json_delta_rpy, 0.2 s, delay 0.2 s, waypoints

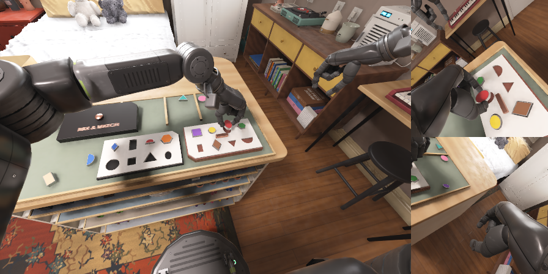R 468 -469 144, 0 0 -100, 91 42 0, 16, tips 15 25 124, 15 69 126, 6 43 74, -10 40 66, -21 39 60. L 458 -175 56, 0 0 -100, 0 100 0, 11, tips 15 -29 124, 15 -64 125, 7 -45 62, -10 -43 56, -22 -42 51. Base. Camera 152 -21 418, 58 -16 -80, -22 -98 3

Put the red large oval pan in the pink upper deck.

{"right": {"position": {"x": 0.1, "y": -0.6, "z": -0.4}, "rotation": {"roll": 0.0, "pitch": -0.2, "yaw": 0.7}, "thumb": {"thumb_x": 0.2, "thumb_y": 0.2, "thumb_z": 0.0}, "index": {"index_x": -0.1, "index_y": -0.7, "index_z": -0.1}, "middle": {"middle_x": -0.1, "middle_y": 0.1, "middle_z": 0.2}, "ring": {"ring_x": 0.0, "ring_y": 0.0, "ring_z": 0.2}, "little": {"little_x": 0.5, "little_y": 0.2, "little_z": 0.1}}, "left": {"position": {"x": -0.5, "y": 0.0, "z": -3.7}, "rotation": {"roll": 0.1, "pitch": 0.0, "yaw": 0.2}, "grip": 0.00, "thumb": {"thumb_x": 0.1, "thumb_y": -6.9, "thumb_z": -1.3}, "index": {"index_x": 0.9, "index_y": 7.0, "index_z": -1.8}, "middle": {"middle_x": 0.0, "middle_y": 0.0, "middle_z": -0.1}, "ring": {"ring_x": 0.5, "ring_y": 1.2, "ring_z": 0.9}, "little": {"little_x": 0.8, "little_y": 0.9, "little_z": -0.1}}, "base": {"forward": 0.0, "left": 0.1, "turn_left": 0.0}}
